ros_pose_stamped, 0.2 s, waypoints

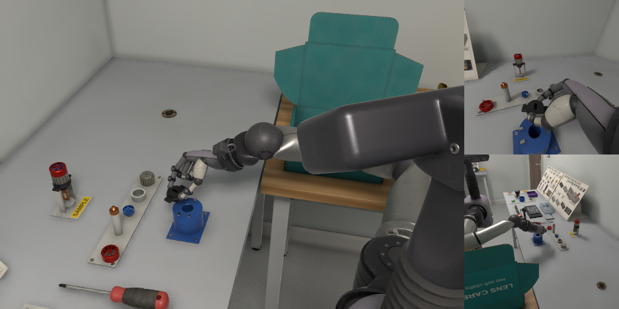R 488 -238 85, 31 64 -70, 90 -44 0, 17, tips 12 20 104, 13 59 105, 5 38 53, -9 36 47. Base. Camera 103 297 658, 36 -72 -60, -89 -45 1
pose: {position: {x: 0.4885, y: -0.2375, z: 0.0853}, orientation: {x: -0.781, y: -0.488, z: -0.329, w: 0.207}}
gripper: {position: 0.0166}
thumb: {thumb_x: 0.0125, thumb_y: 0.0195, thumb_z: 0.1041}
index: {index_x: 0.0128, index_y: 0.0594, index_z: 0.1051}
middle: {middle_x: 0.0052, middle_y: 0.0381, middle_z: 0.0527}
ring: {ring_x: -0.0087, ring_y: 0.0360, ring_z: 0.0472}
base: {forward: 0.0000, left: 0.0000, turn_left: 0.000}

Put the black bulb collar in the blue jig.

pose: {position: {x: 0.4697, y: -0.2352, z: 0.0898}, orientation: {x: -0.731, y: -0.561, z: -0.308, w: 0.238}}
gripper: {position: 0.0017}
thumb: {thumb_x: 0.0137, thumb_y: 0.0293, thumb_z: 0.1018}
index: {index_x: 0.0139, index_y: 0.0497, index_z: 0.1025}
middle: {middle_x: 0.0052, middle_y: 0.0381, middle_z: 0.0526}
ring: {ring_x: -0.0087, ring_y: 0.0360, ring_z: 0.0471}
base: {forward: -0.0001, left: 0.0001, turn_left: 0.000}
